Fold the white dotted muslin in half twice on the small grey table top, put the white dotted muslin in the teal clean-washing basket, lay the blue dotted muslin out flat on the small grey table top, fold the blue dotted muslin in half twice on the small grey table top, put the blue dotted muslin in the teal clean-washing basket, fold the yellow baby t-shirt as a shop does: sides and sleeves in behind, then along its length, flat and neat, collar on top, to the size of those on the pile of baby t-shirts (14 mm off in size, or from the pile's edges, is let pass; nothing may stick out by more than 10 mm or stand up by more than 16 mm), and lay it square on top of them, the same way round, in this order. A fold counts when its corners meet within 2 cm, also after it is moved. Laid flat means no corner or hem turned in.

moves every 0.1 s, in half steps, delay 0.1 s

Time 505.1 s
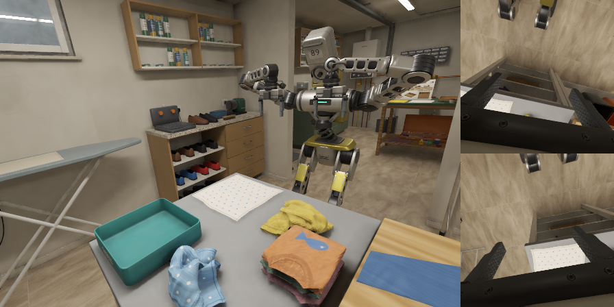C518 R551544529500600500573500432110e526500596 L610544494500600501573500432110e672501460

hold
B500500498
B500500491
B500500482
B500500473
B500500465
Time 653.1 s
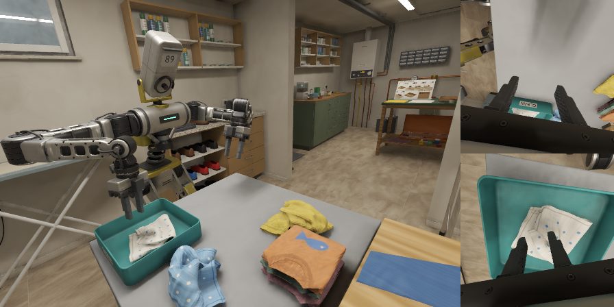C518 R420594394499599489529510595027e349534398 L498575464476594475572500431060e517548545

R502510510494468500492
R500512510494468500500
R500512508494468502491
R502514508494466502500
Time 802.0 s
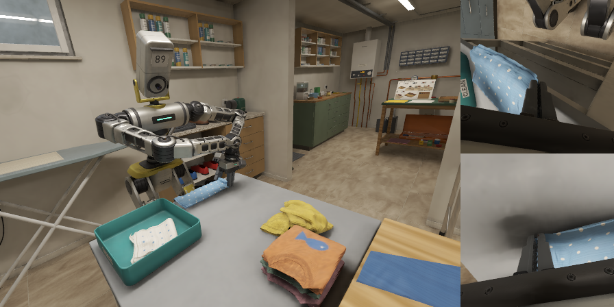C518 R493614475487599502431492428004e436554441 L475615495460576450558564550003e509552591

hold
hold
hold
R500496498 L500492500
R500488496500500498500 L500484500
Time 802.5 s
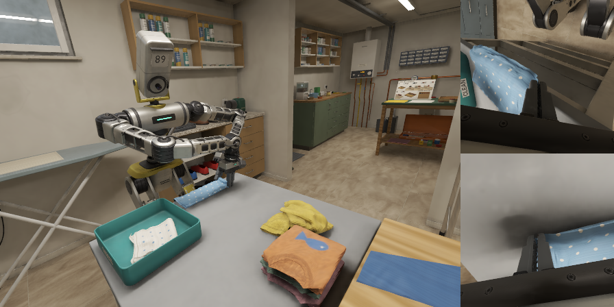C518 R492614475487599502431492428004e436554441 L475614495460577450558564551003e509551591

R500480496502500494500 L504474498502502496500
R504476494504502492500 L508470494502504492500
R513480485504506492500 L517476487502506490500
R521486479504510492500 L527484481502508490500e513500477
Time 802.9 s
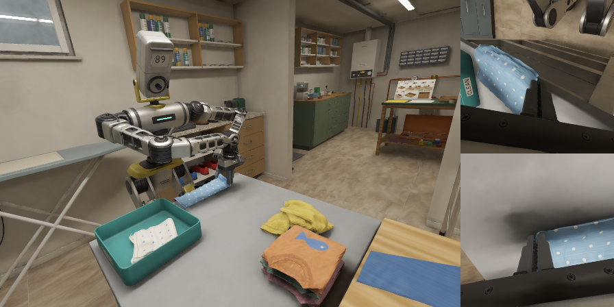C518 R494609473493600504429498430004e434553437 L478609493462579452564560549003e509550590

R525492475504512492500 L533492481504510490500
R527494475502512492500 L535496480504510490500
R527496477502514492500 L535496482502510490500
R527496477502516492500 L537496482500510490500
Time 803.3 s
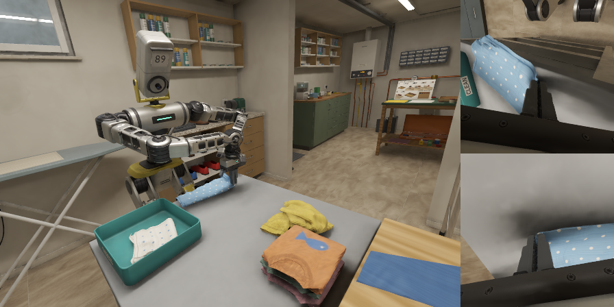C518 R499608468498600506423503436004e434552436 L484608490465582456570555546003e512551585

R525496477502516492500 L537496486500512490500
R525496483502516492500 L536496488502512490500
R519498487502514494500 L528498493502510492500
R516498491502510496500 L522498497500508494500
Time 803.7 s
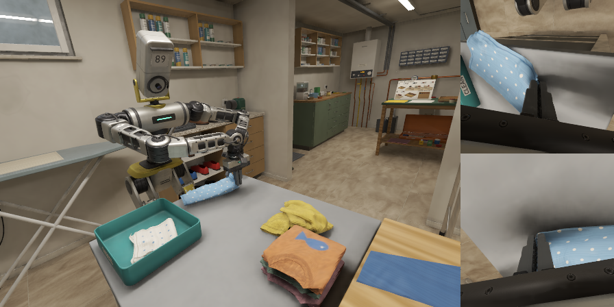C518 R504607464504600507417508445004e434551436 L492607487467585459577550540003e514552581

L512498499
L504500500500502500500
hold
hold
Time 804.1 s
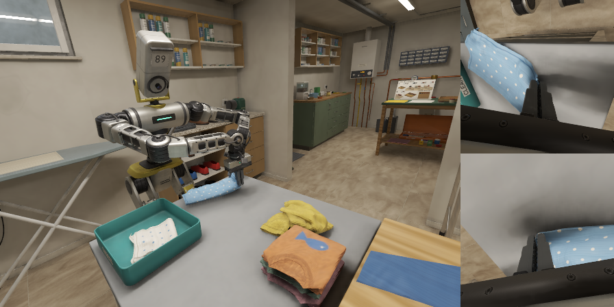C518 R505607464505600508416509447004e434551436 L493607487466585460579549538003e514552581

hold
R508500504500502496500 L508500504
R518502507500502492500 L518500509500502500500
R529502513501504488500 L529502513500504500500
R535502514501504484500e506496508 L535502514500504500500
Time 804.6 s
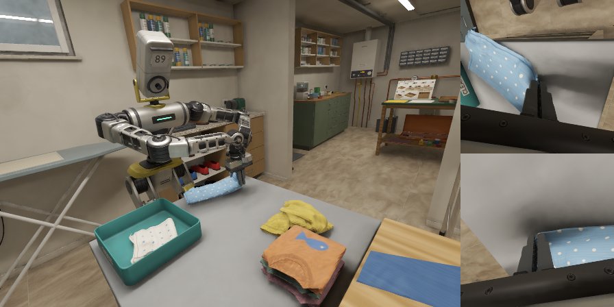C518 R508607465511599508415513449004e434552437 L497607488466585460579549537003e514552582

R539502514501504482500 L539502516498504498500
R543500516501504482500 L543502518498506498500
R543500518501506482500 L543502518
R541502516501506482500 L543502518500504500500
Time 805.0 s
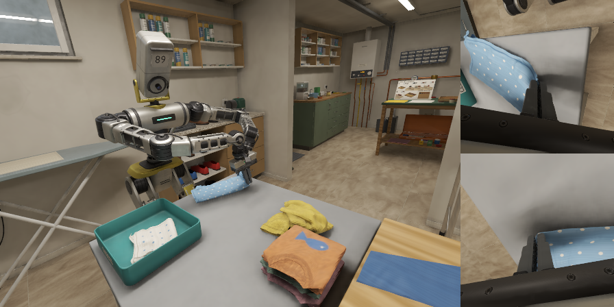C518 R517607469524597508416524452004e436552440 L506607492465585460580549534003e513550584

R541502516501504482500 L543502518500506500500
R541502516501504482500 L543502518500506498500
R541502516499504482500 L541502516500504498500
R537502514499504484500 L539500516500504498500
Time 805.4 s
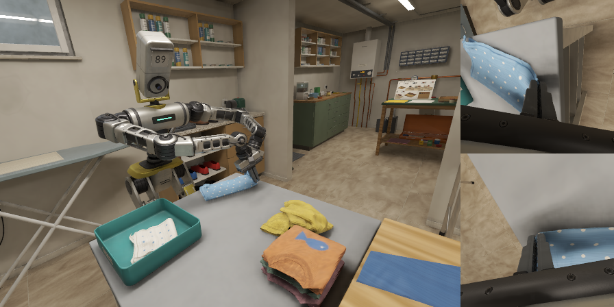C518 R526608472536593507418535454004e438553445 L515608496464585461582549531003e513550585

R531502513501504486500 L531500513500504500500
R522500509501504488500 L522500509
R512500505 L512502505500502500500
hold
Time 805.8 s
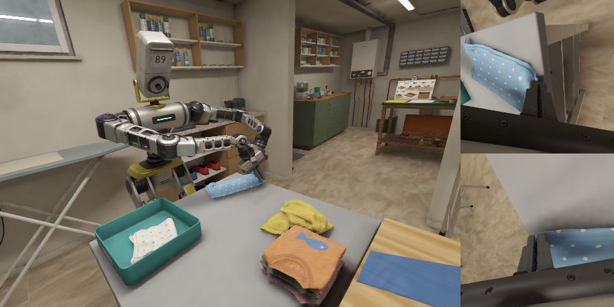C518 R531608474544590507420542457004e439553448 L520608498463585462582549529003e513550584

hold
hold
R498488498500500502500 L496488498502498494500
R494476496500500504500 L492476496504498490500
R486464491500502506500 L486466493507498486500
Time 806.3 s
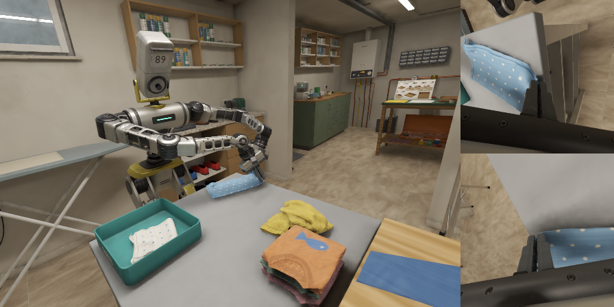C518 R531607474543590507420541456004e439552447 L519606498466586463583546530003e513549585

R475462487502502508500 L477464489509498484500
R465464484502502510500 L467464485509498482500
R459468480500500508500 L459468484507496484500
R455474478500500508500 L455474480507496486500e511490481
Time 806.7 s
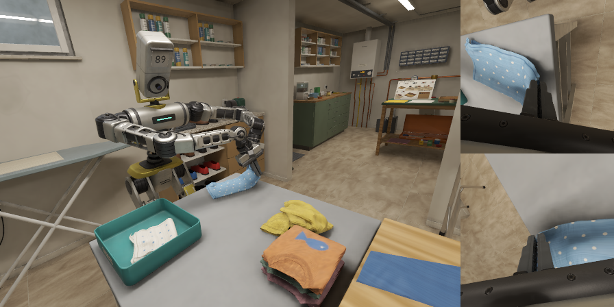C518 R525599471538592507417537458004e436549439 L514599495477592468588534534003e514547583

R453478476502502508500 L453480480507498486500e513496473
R451484476502502508500 L451484480507498484500
R451488476502500508500e474494455 L451488478507498486500
R449492474500500508500e470494455 L449494478507498486500
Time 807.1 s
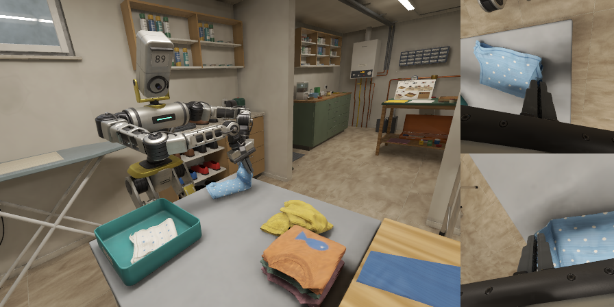C518 R514594467533594508415533459004e431548430 L503595491489595472590522537003e517548576

R449498474500502508500 L449496478507498486500
R449502474502500508500 L449500478507496486500
R449506474502500508500 L449506478507496486500
R449512474500500506500 L449512478507498486500
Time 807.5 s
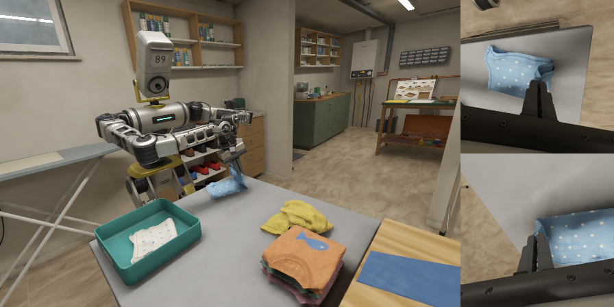C518 R503594461528596509413529459004e424549421 L493595486500597477591510540003e520551563

R451516474500502506500 L449516480507498486500
R453520476502502508500 L451520480505498486500
R455524476502500508500 L453522480505498486500
R457528478500500508500 L457526484507498486500
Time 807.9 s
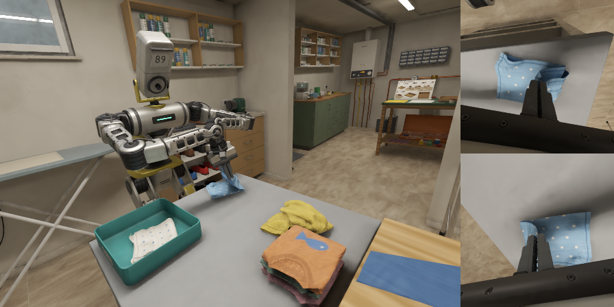C518 R493597457523597510412525460004e416551415 L482598481511598482591498542003e519557546

R461530480500502508500 L461530486507496486500
R471528483500502506500 L470528489507498488500e489504440
R481524487500500504500 L480522493506498492500e494488454
R492514492 L490512496e499486476
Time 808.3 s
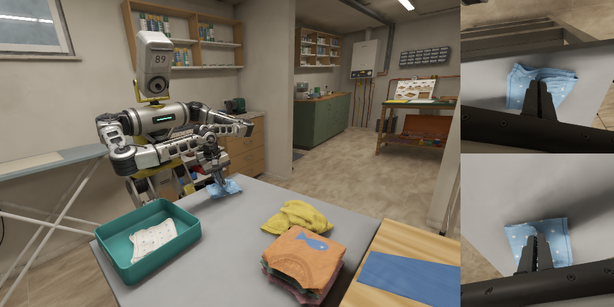C518 R485602453519598511411522461004e411554412 L475604478521597486589487543003e516558533

R498506496500500502500 L496506502502500500500
hold
hold
R498504496500500496500 L498504500504500496500
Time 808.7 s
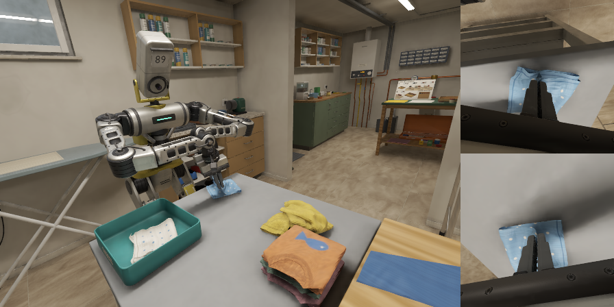C518 R484603453517598511411521460004e411554412 L474605478522597487589486544003e516557532

R496506494502502492500 L496506496506498492500e495490470
R492510490505502488500 L492506494507498488500e490478452
R488512491507502484500 L492508494511498483500e485472441
R486514491507500482500 L492512494513496479500e477474431
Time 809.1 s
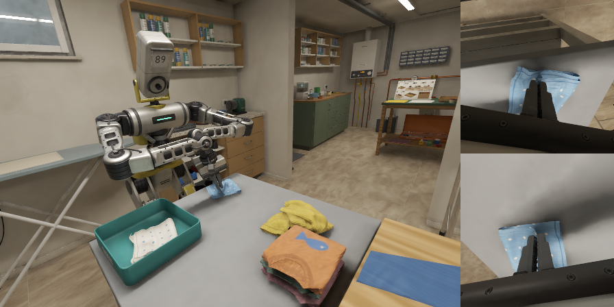C518 R482605451526596514412529462004e405557409 L472606477531595492586475544003e514554522

R488514491507500478500 L492514494513494477500e471476429
R492516492509502476500 L494516494515494475500e465476427
R494518496509502476500 L496516496515494475500e459480432
R498516498507500478500 L498514500513496477500e466486447
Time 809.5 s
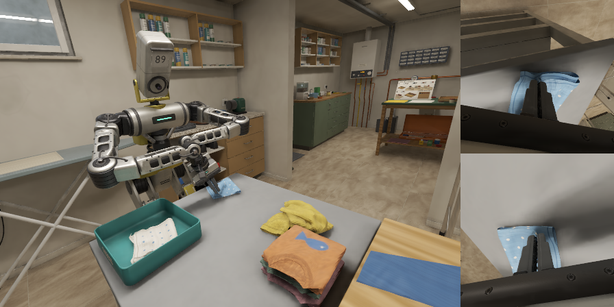C518 R480608450539590519417544464004e393562406 L471609476546589502579458544003e507549507

R500512500505500484500 L498512500509496484500e474490463
R500506500504500492500 Le485494481
R500502500
R500500500500500498500
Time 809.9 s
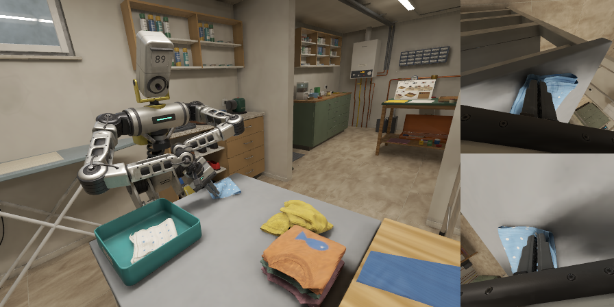C518 R480610450548585522422553466004e389564406 L471611476555583508574448543003e503547502

hold
hold
L498502502
R498500498500500500505 L494502502500500500510e498486492
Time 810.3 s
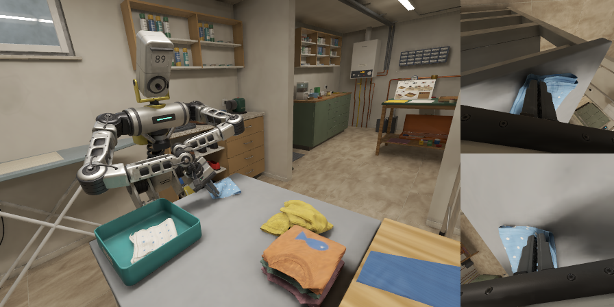C518 R480610450549585522423553466004e388565406 L470611476554584508574448543003e503547503

L494500502502500500506e495478488
R498498498500500500512 L496498500502500500513e496482490
Le498486494
R498498500 L498498500e496482492
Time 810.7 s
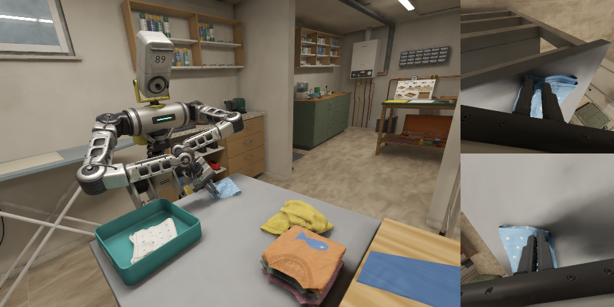C518 R479610450549585522423553466016e388564405 L470611476554583508574448543016e502544500

R492498496 L492496498e491482488
R486496493 L484496495e483482481
R477494489500500502500 L476494491498500502500e479478477
R471488487498500502504 L471488487498500504504e479470477
